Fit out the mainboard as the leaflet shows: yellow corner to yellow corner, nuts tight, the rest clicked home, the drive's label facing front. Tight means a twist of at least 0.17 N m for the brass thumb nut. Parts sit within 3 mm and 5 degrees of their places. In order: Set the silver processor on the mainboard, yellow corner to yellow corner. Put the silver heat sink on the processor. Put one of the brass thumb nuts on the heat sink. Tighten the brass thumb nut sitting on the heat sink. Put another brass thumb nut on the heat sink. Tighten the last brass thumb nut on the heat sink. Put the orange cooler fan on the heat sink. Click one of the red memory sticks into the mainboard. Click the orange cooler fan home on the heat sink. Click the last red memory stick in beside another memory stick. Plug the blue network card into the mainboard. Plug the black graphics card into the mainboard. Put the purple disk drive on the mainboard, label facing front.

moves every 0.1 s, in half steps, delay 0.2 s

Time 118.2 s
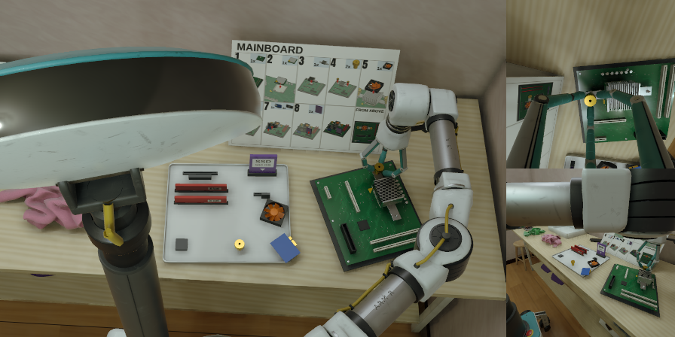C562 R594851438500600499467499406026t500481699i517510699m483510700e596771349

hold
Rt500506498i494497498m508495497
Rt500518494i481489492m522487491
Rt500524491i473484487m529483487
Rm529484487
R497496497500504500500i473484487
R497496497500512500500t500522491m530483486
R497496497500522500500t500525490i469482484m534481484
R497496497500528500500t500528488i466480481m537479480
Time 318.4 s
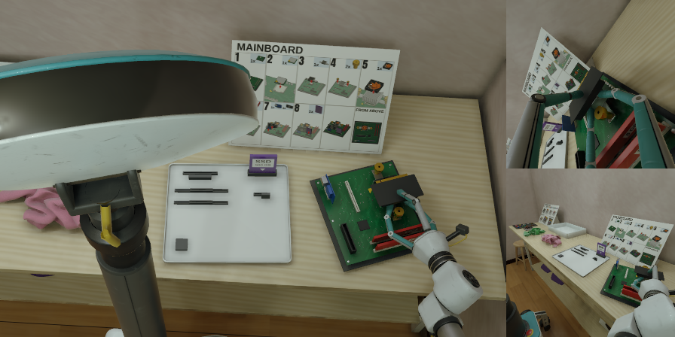C562 R603847412475535590510594466033t500477699i519512699m480512699e612789261

Rt500499500i497498500m503498500
Ri496497500m503498500
Ri496497500m504498500
Ri496497500m504498500
Ri496497500m504498500
Ri495497500m504497500
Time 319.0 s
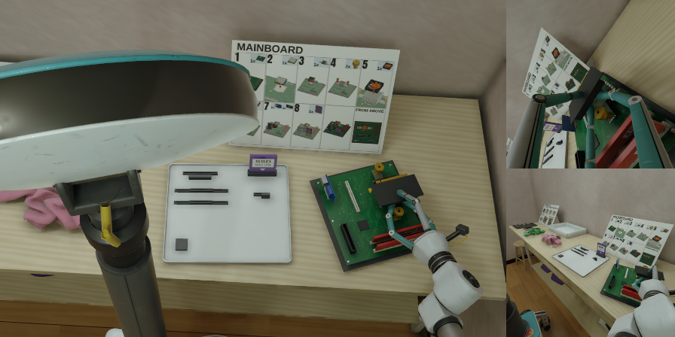C562 R603847412475535590510594466025t500478699i514509700m485509699e612789261

Ri495496500m504497500
Ri494496499m504497500
Ri494496499m505497500
Ri494496499m505496500
Ri494496499m505496499
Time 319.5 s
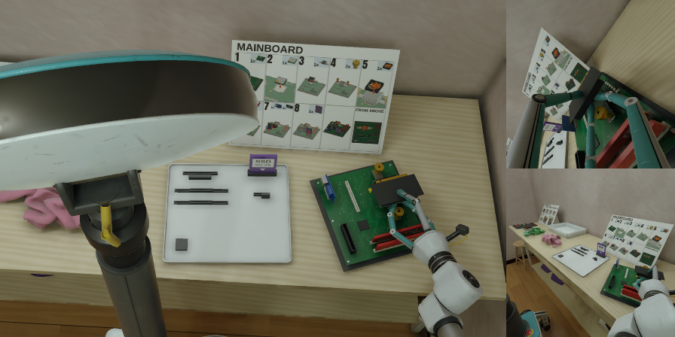C562 R603847412475535590510594466019t500477699i510507701m489507700e612789261

Rt500501500i495496499m506496499
Rt500507498i491493496m509494496
Rt500518494i480487489m521487489
Rt500528490i468480481m532481481
Rt500528490i467480480m532480481
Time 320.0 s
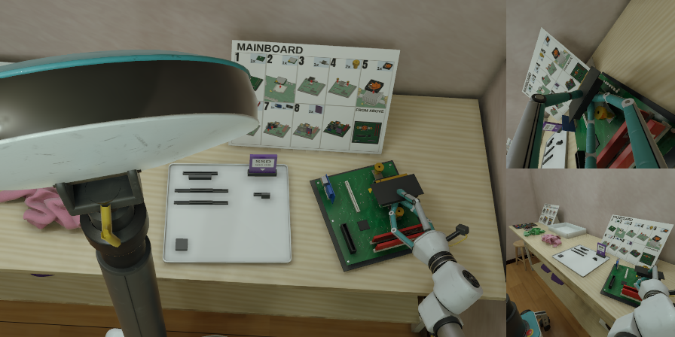C562 R603847412475535590510594466013t500476700i505504700m494504700e612789261

Rm532480481
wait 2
R499494496498500500500
R499488496496500499500
R499478494490500500500
R493472496486498499500
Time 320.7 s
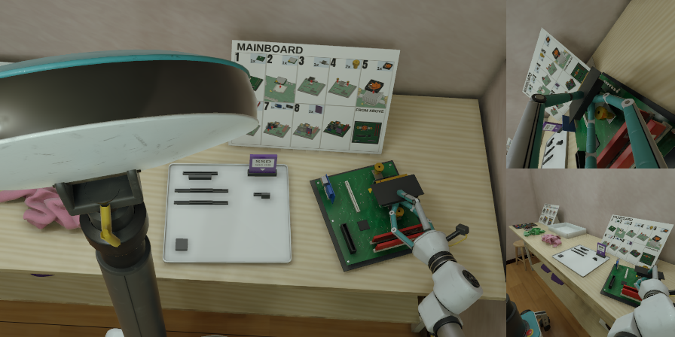C562 R603847412475535590510594466009t500479698i503504699m496504699e612789261

R488468499482496500500
R483468504478494499500
R482470506475494501500
R480470506471494500500
R478468507465494500500
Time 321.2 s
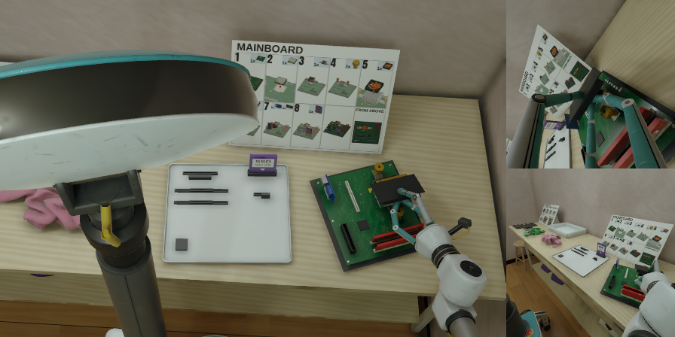C562 R602843411474544586511590458009t500479698i503504699m496504699e613780263

R477464511457494499500
R478464516449492499500
R480462518441492497500
R479458520437492496500
R477454521433492496500
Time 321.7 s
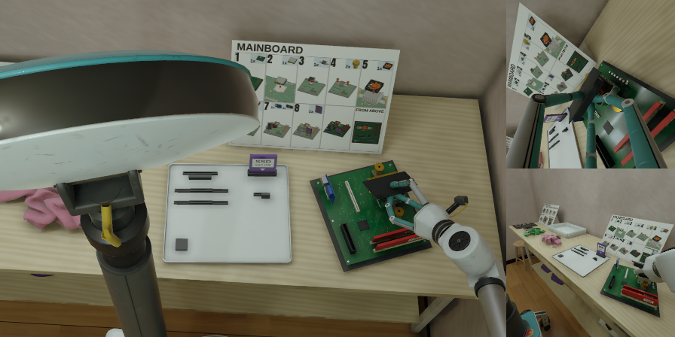C562 R598839413470560574513580441009t500479698i503504699m496504699e615776273

R473452521433494497500
R469452522433494499500
R467454521434500502500e474494664
R463460520438512505500
R463468518441528506500
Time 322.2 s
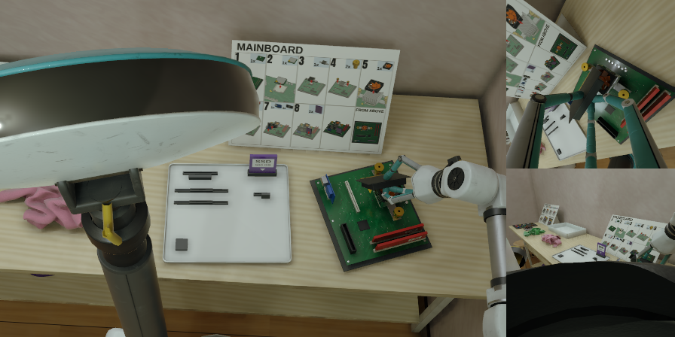C562 R594834415468585541518548414009t500479698i503504699m496504699e616781300

R464478515447546507500
R464488513450562505500
R465494511454576504500
R465498511454584502500
R465500511455588500500
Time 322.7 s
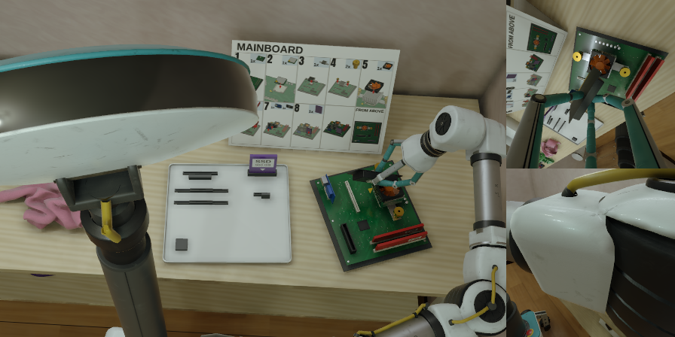C562 R587829417466594508502509400009t500479698i503504699m496504699e610778324

R467500511455590498500
R465502511457590499500
R467506509458588497500
R467510509460584495500
R472520508462576494500e483498531
